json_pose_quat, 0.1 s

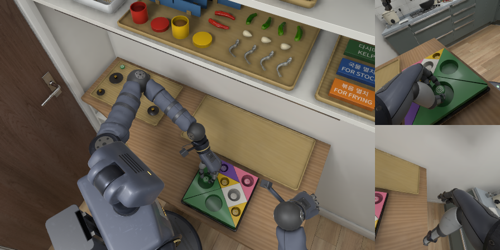R 492 -260 1077, 0 0 -100, 100 0 0, 96, tips 15 -12 123, 21 106 124, 4 106 125, -13 107 122, -28 104 102. L 359 39 885, -30 -14 -94, -34 94 -3, 12, tips 16 -27 124, 15 -64 125, 6 -44 69, -10 -41 61, -21 -40 56. Base. Camera 91 -295 2043, 26 44 -86, 84 -55 -3
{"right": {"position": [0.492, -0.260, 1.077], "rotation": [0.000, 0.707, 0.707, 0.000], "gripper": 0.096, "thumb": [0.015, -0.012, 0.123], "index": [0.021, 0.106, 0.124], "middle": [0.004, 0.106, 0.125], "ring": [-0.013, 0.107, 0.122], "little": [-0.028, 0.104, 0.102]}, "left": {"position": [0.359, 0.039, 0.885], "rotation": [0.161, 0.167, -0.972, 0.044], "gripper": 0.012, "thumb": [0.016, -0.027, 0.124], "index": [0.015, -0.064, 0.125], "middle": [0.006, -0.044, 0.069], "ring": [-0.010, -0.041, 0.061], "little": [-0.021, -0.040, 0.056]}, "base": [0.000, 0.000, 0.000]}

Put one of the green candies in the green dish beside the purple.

{"left": {"position": [0.359, 0.039, 0.876], "rotation": [0.161, 0.169, -0.971, 0.045], "gripper": 0.000, "thumb": [0.016, -0.031, 0.123], "index": [0.016, -0.059, 0.124], "ring": [-0.010, -0.040, 0.062]}}
